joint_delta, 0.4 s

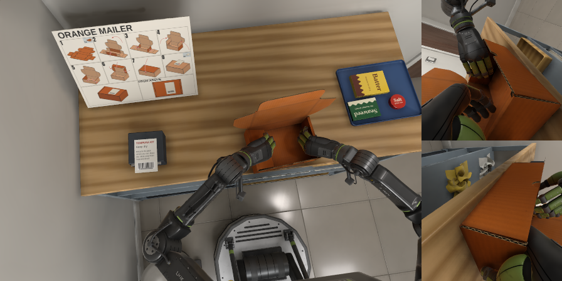R joints 29 41 -41 109 -132 47 114, 530 -141 27, 77 -7 -64, 0 99 -12, 3, tips 18 41 123, 21 59 124, 5 59 124, -13 59 121, -27 60 109. L joints 43 38 -51 108 61 -53 -44, 506 62 58, 51 -8 -85, -4 99 -12, 48, tips 15 -16 124, 21 -79 125, 4 -78 125, -13 -79 122, -28 -81 109. Torso joints 437. Base. Camera 309 257 1026, 24 -4 -97, -13 -99 1

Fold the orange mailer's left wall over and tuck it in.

R485499497494482479494497t502534480i499481492m500492495r500498499l500501500 L529478485478483433549490t500492499i500504500m500502500r500505500l500505500 B500500500
